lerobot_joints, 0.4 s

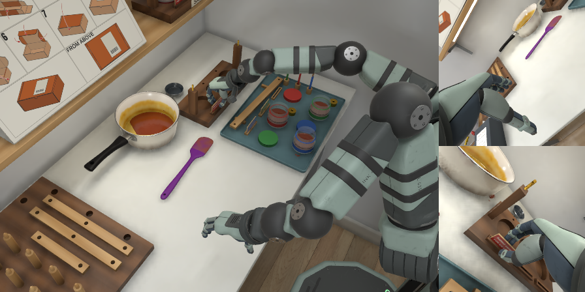R joints 104 7 53 47 47 -4 -37, 714 -135 55, 3 -1 -100, 100 -6 3, 18, tips 13 24 104, 20 55 106, 6 55 105, -8 34 55. L joints 157 -15 -56 136 -53 -3 -24, 401 328 171, 1 1 -100, -100 1 -1, 81, tips 13 10 103, 18 -89 104, 3 -90 105, -11 -90 102. Torso joints 697. Base. Camera 222 718 971, 32 -57 -76, -85 -52 3
{"right_j1.pos": 103.8, "right_j2.pos": 7.1, "right_j3.pos": 53.4, "right_j4.pos": 47.1, "right_j5.pos": 46.6, "right_j6.pos": -3.5, "right_j7.pos": -37.3, "right_grip.pos": 23, "right_thumb_x.pos": 13.1, "right_thumb_y.pos": 24.0, "right_thumb_z.pos": 104.2, "right_index_x.pos": 19.9, "right_index_y.pos": 54.9, "right_index_z.pos": 105.7, "right_middle_x.pos": 5.6, "right_middle_y.pos": 55.1, "right_middle_z.pos": 105.1, "right_ring_x.pos": -8.5, "right_ring_y.pos": 34.0, "right_ring_z.pos": 54.5, "left_j1.pos": 156.6, "left_j2.pos": -14.6, "left_j3.pos": -56.2, "left_j4.pos": 135.6, "left_j5.pos": -52.7, "left_j6.pos": -3.0, "left_j7.pos": -24.0, "left_grip.pos": 100, "left_thumb_x.pos": 12.6, "left_thumb_y.pos": 10.3, "left_thumb_z.pos": 103.3, "left_index_x.pos": 17.7, "left_index_y.pos": -89.0, "left_index_z.pos": 104.3, "left_middle_x.pos": 3.4, "left_middle_y.pos": -89.5, "left_middle_z.pos": 105.2, "left_ring_x.pos": -10.5, "left_ring_y.pos": -90.1, "left_ring_z.pos": 102.1, "t1.pos": 697.2, "forward.pos": 0.0, "left.pos": 0.0, "turn_left.pos": 0.0}

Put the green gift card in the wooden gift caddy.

{"right_j1.pos": 105.5, "right_j2.pos": 7.1, "right_j3.pos": 53.5, "right_j4.pos": 47.5, "right_j5.pos": 47.7, "right_j6.pos": -4.4, "right_j7.pos": -37.2, "right_grip.pos": 24, "right_thumb_x.pos": 13.2, "right_thumb_y.pos": 23.3, "right_thumb_z.pos": 104.2, "right_index_x.pos": 19.8, "right_index_y.pos": 55.1, "right_index_z.pos": 105.7, "right_middle_x.pos": 5.6, "right_middle_y.pos": 55.1, "right_middle_z.pos": 105.0, "right_ring_x.pos": -8.5, "right_ring_y.pos": 34.2, "right_ring_z.pos": 55.2, "left_j1.pos": 156.6, "left_j2.pos": -14.5, "left_j3.pos": -56.2, "left_j4.pos": 135.6, "left_j5.pos": -52.7, "left_j6.pos": -3.0, "left_j7.pos": -24.1, "left_grip.pos": 100, "left_thumb_x.pos": 12.6, "left_thumb_y.pos": 10.3, "left_thumb_z.pos": 103.3, "left_index_x.pos": 17.7, "left_index_y.pos": -89.0, "left_index_z.pos": 104.3, "left_middle_x.pos": 3.4, "left_middle_y.pos": -89.5, "left_middle_z.pos": 105.3, "left_ring_x.pos": -10.5, "left_ring_y.pos": -90.1, "left_ring_z.pos": 102.1, "t1.pos": 697.3, "forward.pos": 0.0, "left.pos": 0.0, "turn_left.pos": 0.0}
